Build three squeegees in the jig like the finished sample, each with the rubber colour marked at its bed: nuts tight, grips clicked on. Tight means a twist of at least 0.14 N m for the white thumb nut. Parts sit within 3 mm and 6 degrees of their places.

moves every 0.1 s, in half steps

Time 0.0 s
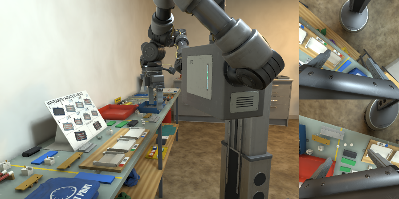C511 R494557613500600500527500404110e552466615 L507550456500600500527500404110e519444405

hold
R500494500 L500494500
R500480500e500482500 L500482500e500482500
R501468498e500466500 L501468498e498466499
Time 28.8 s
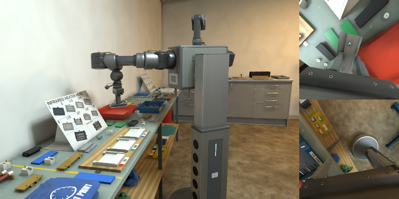C511 R565585692500600500590500457110e611481720 L438584624500600500454500589038e423502573

B500500583
B500500581
B500500579
B500500574
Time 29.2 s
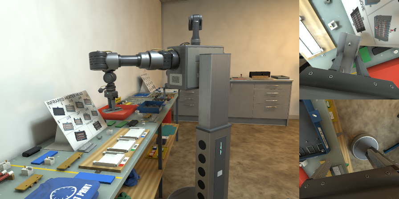C511 R541585684500600500598500480110e579481722 L434584588500600500434500575038e432502534

B500500572
B500500568
B500500562
B500500555
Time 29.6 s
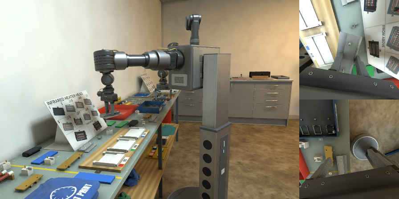C511 R524584674500600500600500500110e552481718 L438584559500600501420500561038e447502504

R504500502 L501498503 B500500549
B500500542
L501498503 B500500533
B500500526
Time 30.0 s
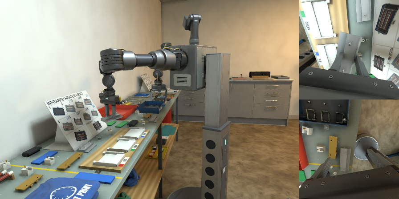C511 R515584666500600500599500512110e536481713 L442584542500600501414500551038e460502487

L501498503 B500500518
R503500504 L500498504 B500500510
hold
hold
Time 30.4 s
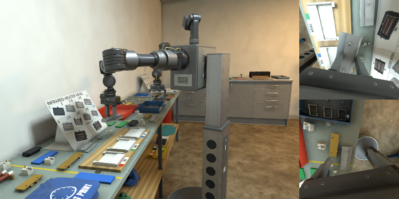C511 R513585665500600500599500514110e532481712 L444584538500600500413500548038e463502483

hold
hold
hold
L505528489500498500500
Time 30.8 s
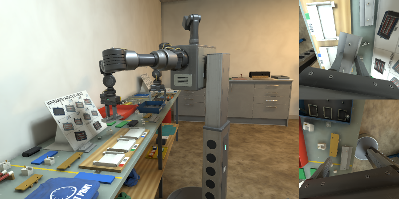C511 R513584665500600500599500514110e532481712 L444585539500600501413500548038e463502484

L513552473500494500500
L526552439500488500500
L539534408500482500500
L550518389500480500500
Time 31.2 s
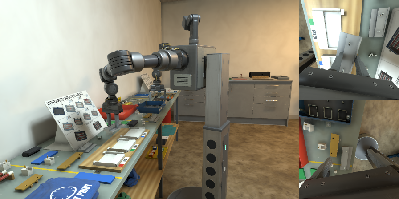C511 R513585665500600500599500514110e532481712 L449595525500600500408500540038e471505475

L549512391500478500500
L540530415500478500500
L524554445497478501500
L510556474497484501500
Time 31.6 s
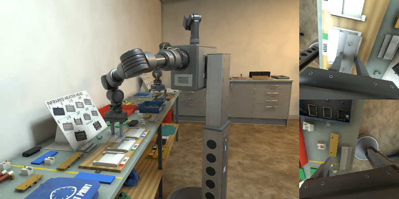C511 R514584665500600500599500514110e532481712 L457602509500600500403500525038e487506464

L502542492500490500500
L501522498
L503506499500498500500
hold
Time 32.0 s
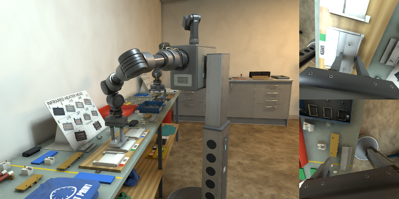C511 R513584665500600500599500514110e532481712 L457607508500600500402500522038e486506465

hold
L499498502
hold
hold
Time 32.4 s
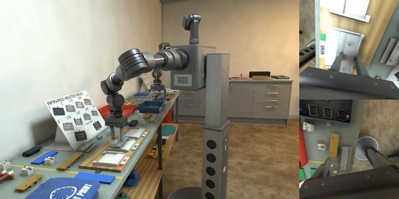C511 R513585665500600500599500514110e532481712 L457607508500600500402500522038e486506465

L502502501
L502508501
L502510501
L500510500
